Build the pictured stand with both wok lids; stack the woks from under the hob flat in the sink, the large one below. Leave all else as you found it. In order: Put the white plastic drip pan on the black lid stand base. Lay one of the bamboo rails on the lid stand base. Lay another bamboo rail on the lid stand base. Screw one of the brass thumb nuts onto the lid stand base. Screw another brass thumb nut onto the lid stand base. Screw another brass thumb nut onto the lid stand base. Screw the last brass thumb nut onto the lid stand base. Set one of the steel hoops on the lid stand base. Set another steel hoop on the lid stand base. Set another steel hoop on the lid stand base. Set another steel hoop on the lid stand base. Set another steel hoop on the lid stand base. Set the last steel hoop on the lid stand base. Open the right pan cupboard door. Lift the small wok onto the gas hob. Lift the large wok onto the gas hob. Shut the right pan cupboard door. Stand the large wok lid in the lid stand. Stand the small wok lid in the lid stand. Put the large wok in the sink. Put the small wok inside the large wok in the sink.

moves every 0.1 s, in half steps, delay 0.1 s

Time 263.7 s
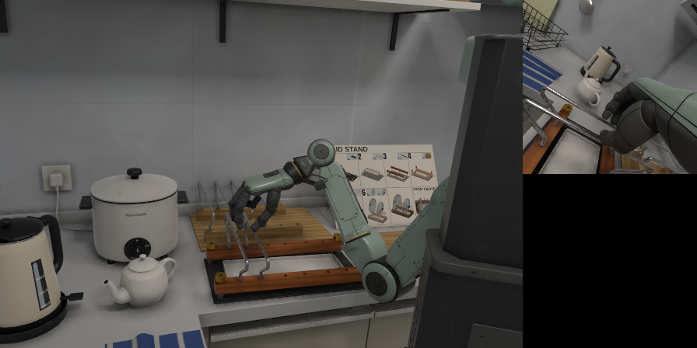C518 R498616506470595494406469485021t519538648i531577650m508578650r487548579e582632472

Rt500493502
Rt499491502
Rt499490503
R504490506t499489503
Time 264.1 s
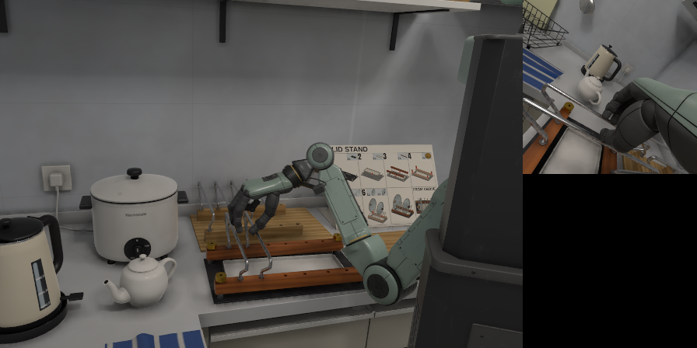C518 R497618506470595494406470485018t520540647i531577650m508578650r487548579e582632471

R506468516t499488503
R508462544500498502500t499488502
R513476580500496502500t500494500
R513492602500496502500t500503499
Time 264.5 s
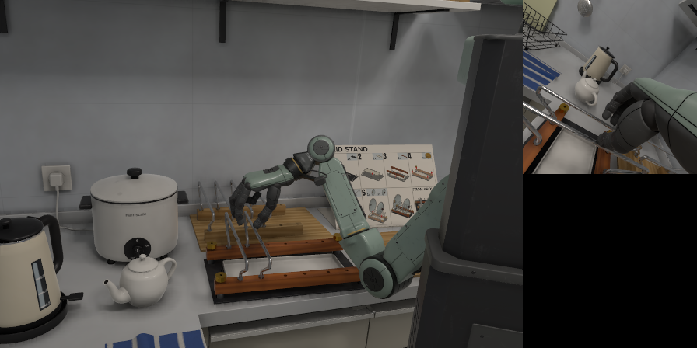C518 R498613510470595494406469484029t519530650i531577650m508578650r487548579e580630476

R513498608500496502500t500506499
R513498606500496502500t500506499
R515496606500496502500
R515496608502496502500
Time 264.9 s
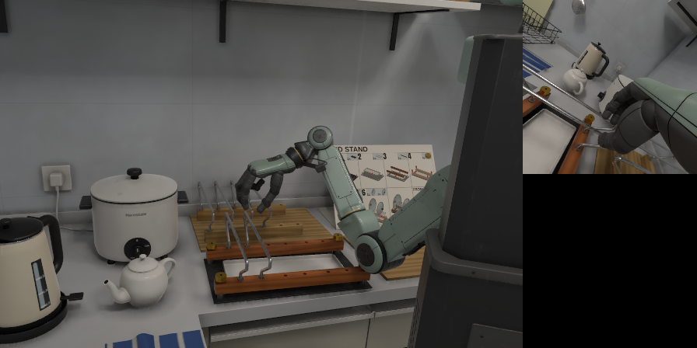C518 R501612533469595492407468481026t519533649i531577650m508578650r487548579e580622491

R515496608502496502500
R513496604
R513498600502498500500
R513498594502496502500
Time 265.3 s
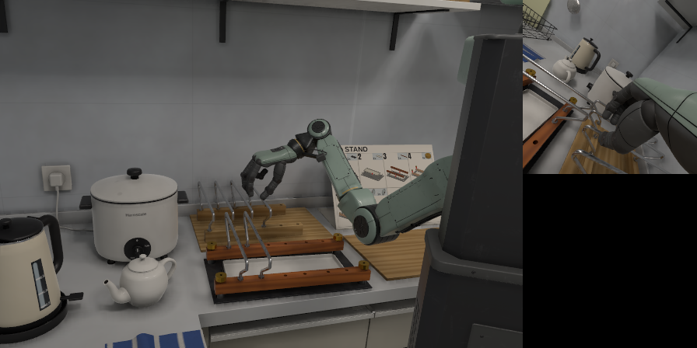C518 R504611557468594491408466478024t519534649i531577650m508578650r487548579e580610505

R511496584
R511496576502498500500
R509506566502498500500
R507520556
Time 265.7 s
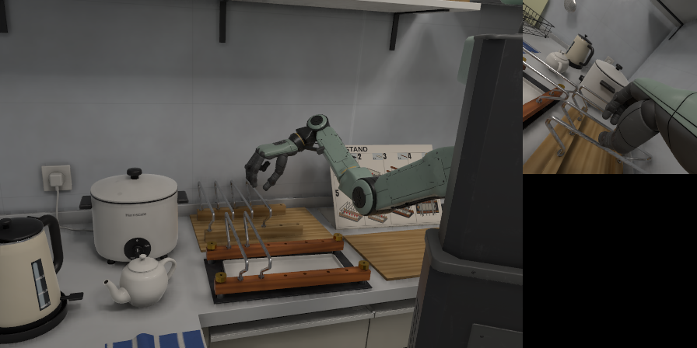C518 R506611576467594490409466475024t519534649i531577650m508578650r487548579e581595518

R504530546502500500500
R502522526
R500508508
R500500500
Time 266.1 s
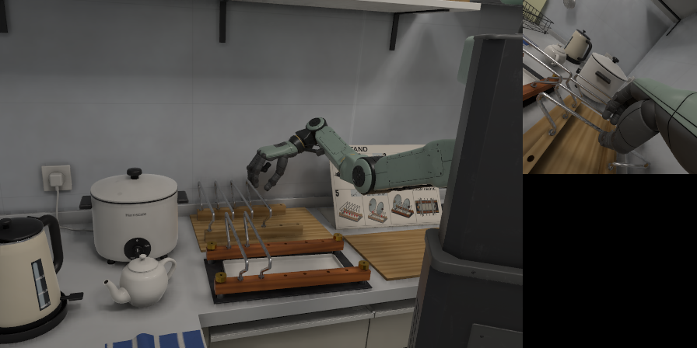C518 R507615586467594490410465475024t519534649i531577650m508578650r487548579e581584524

hold
R500502498
R496516498
R490528496502500500500
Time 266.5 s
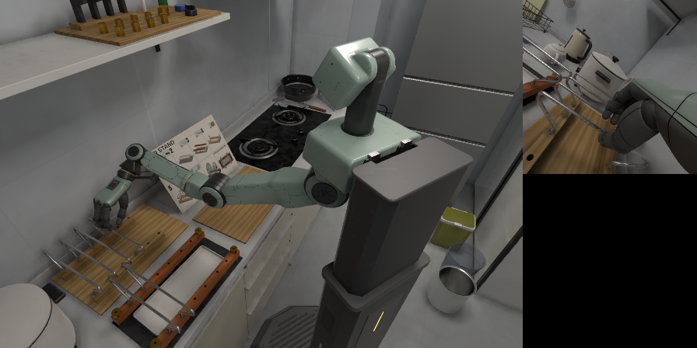C539 R366704430484594470455466418024t519534649i531577650m508578650r487548579e462674439

R494530489
R494524492
R499514496
hold
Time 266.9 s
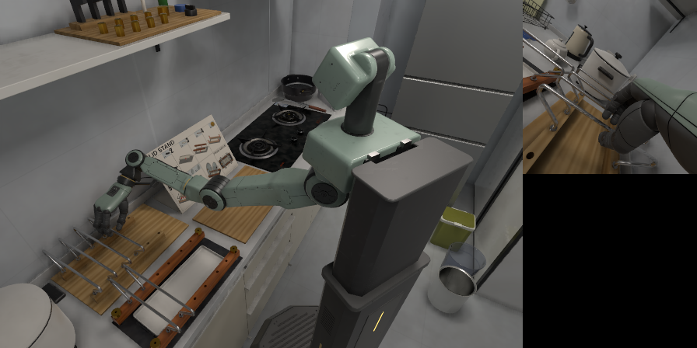C539 R365710428483594470455466418024t519534649i531577650m508578650r487548579e462675438

hold
Rt500502500i500499500m500498500
Rt500505500i500495500m500495500
Rt500505500m500495500
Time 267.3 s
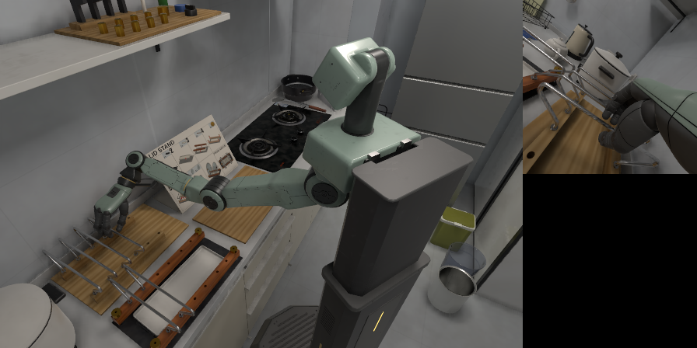C539 R365711428483594470455466418023t519535649i531577650m508577650r487548579e462676438

Rt500505500i500495500m500495500
Rt500505500i500495500m500495500
Rt500505500i500495500m500495500
Rt500505500i500495500m500495500
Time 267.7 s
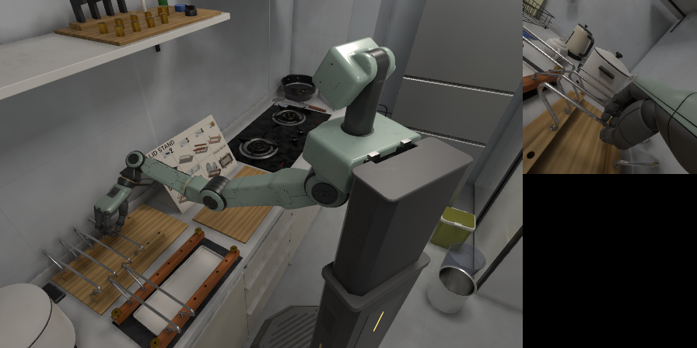C539 R365711428483594470455466418010t519542649i531570650m508570650r487548579e462676438

Rt500505500i500495500m500495500
Rt500504499i499498499m500498499
Rt501514495i498494497m499494496r500500498
Rt502523490i498490495m499490494r500500496
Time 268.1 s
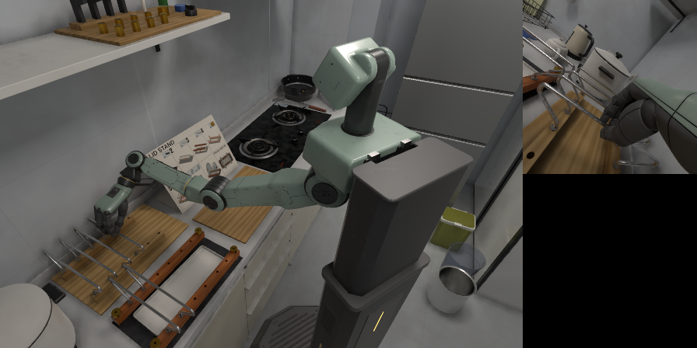C539 R365711428483594470455466418005t519544649i531567650m508567650r487548579e462676438

Rt503525489i498488495m499489494
Rt503524490m499488494r500500496
Rr500500497
R500496500r500500497
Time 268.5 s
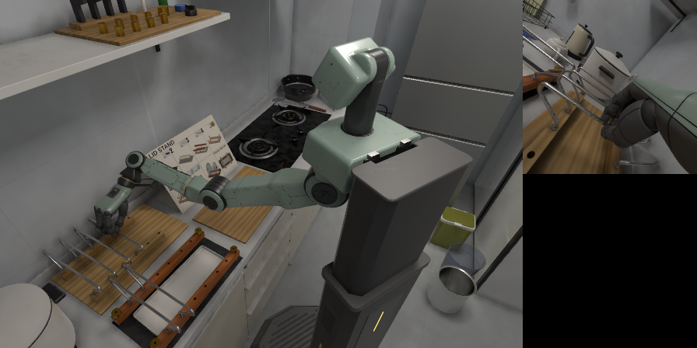C539 R365711428483594470455466418002t519546648i531567649m508567649r487548575e463676438

Rr500501497
hold
Rm500489495r500501497
hold
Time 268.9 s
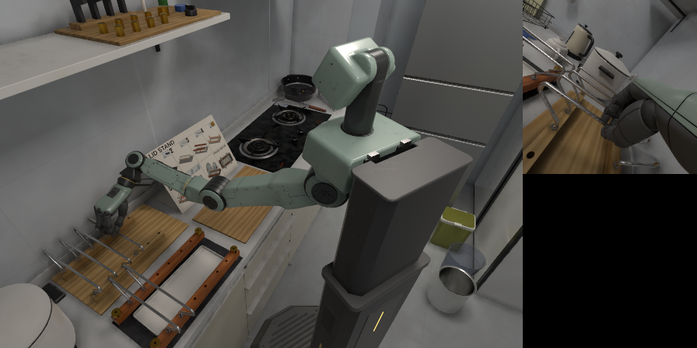C539 R365711428483594470455466418002t519546648i531567649m507567649r487549571e462676438

Rr500501497
R500496500
R500484500
R501470501r500502499
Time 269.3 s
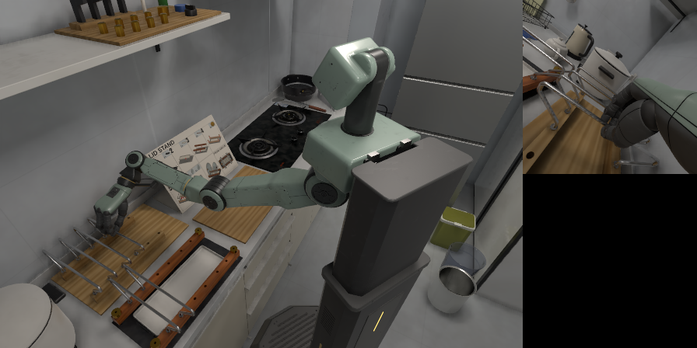C539 R365711428483594470455466418002t520546648i531567649m509567650r487550568e462676438

R503462500
R503460500
R500462500
R500466500
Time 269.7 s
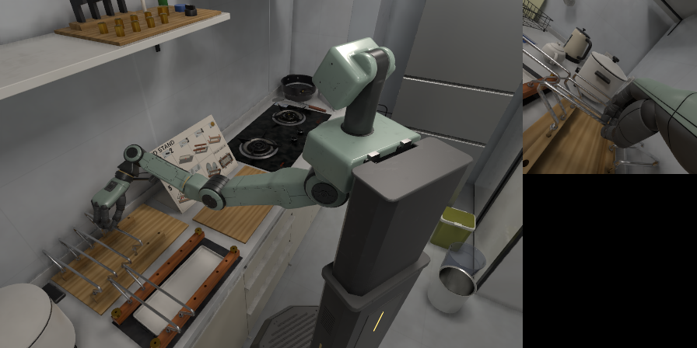C539 R365703428483594470455466418002t520546648i531567649m509567650r487552567e462675438

R500480500
R500492500
hold
hold
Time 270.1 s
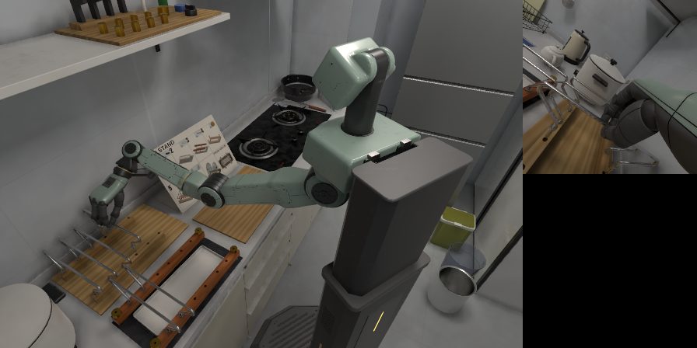C539 R365699428483594470455466418002t520546648i531567649m509567650r487552567e461673438

R520486489t503522491i498489496
R538474476t502520493i498490497m499490495
R551480466t502519493i498491497
R557492460499500501500t502518494m499491496
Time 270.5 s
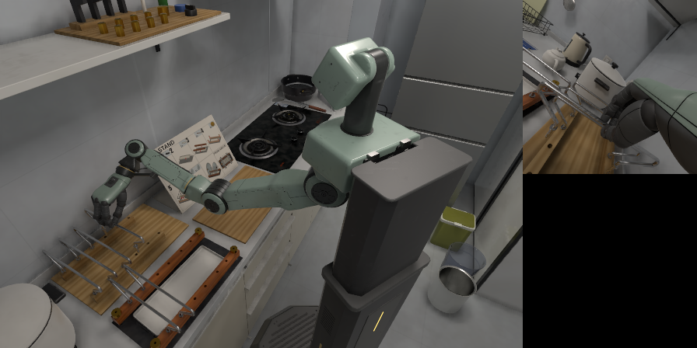C539 R370696425483594471455466418002t520545648i531567650m509567650r487552567e464678437

R559500458t502517494i498492497
R565500455499502499500m499492496
R572500450t502517494
R579500446i499493497
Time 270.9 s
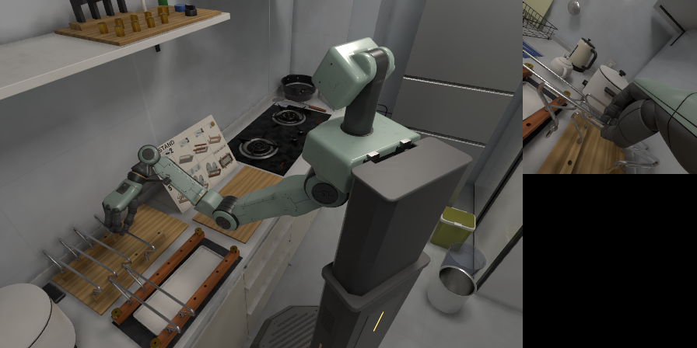C539 R384696415482594471454465418003t520545648i530567650m509567649r487552567e472693431

R581498445497500500500t502516494
R582500443m499493497
R582500443499500499500
R581500445
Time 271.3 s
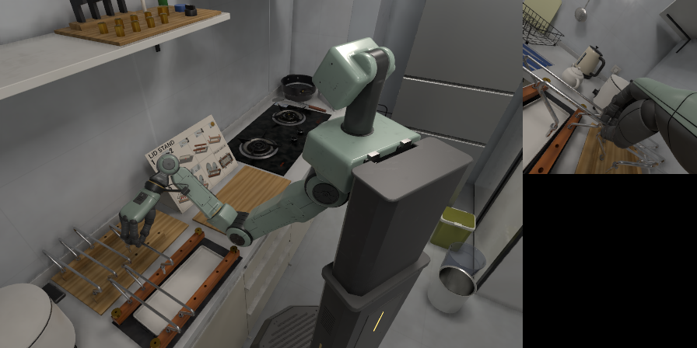C539 R402696403481594470453465419003t520545648i531567649m509567649r487552567e483707425

R581500445499502499500
R582500443
R579502446
R564514456
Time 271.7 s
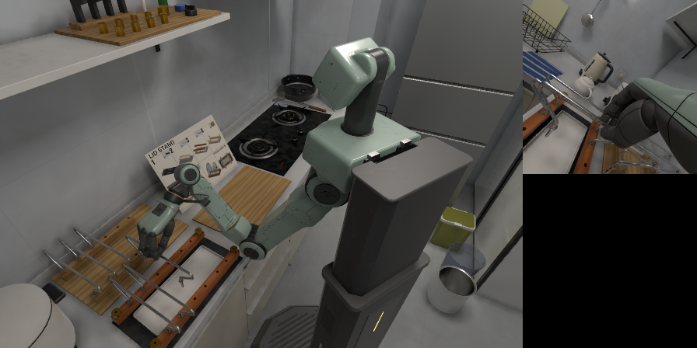C539 R420696391480593471452464420003t520545648i531567649m509567650r487552567e495716418

R545524469499500499500
R524518484
hold
hold
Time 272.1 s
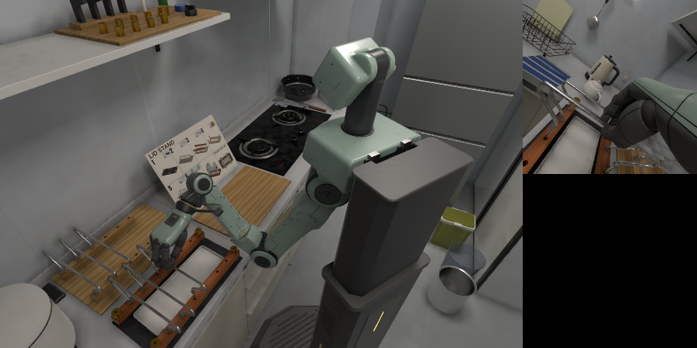C539 R428700385480593470452464420003t520545648i531567649m509567650r487552567e504722413

hold
hold
R500504497501500501500
R500512497
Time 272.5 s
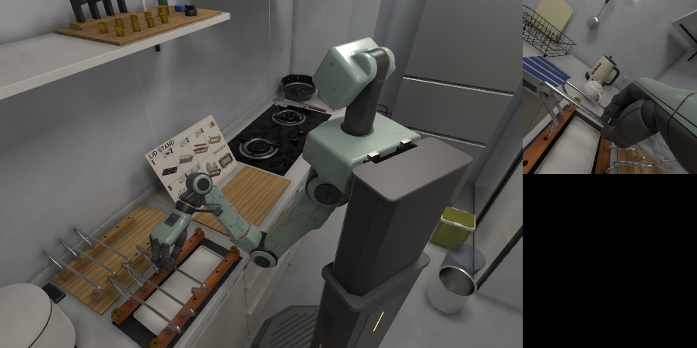C539 R428700385480593470452464420003t520545648i531567649m509567650r487552567e504722413

R500514500
R500512500
R500508500
hold
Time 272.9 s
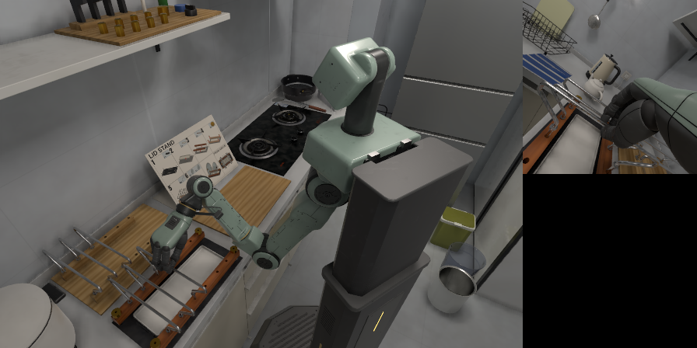C539 R428703385480593471452464420003t520545648i531567649m509567650r487552567e506723412

hold
hold
R500518500t502518493i498492497m499491495
R500536500t502523491i498489496m499489494
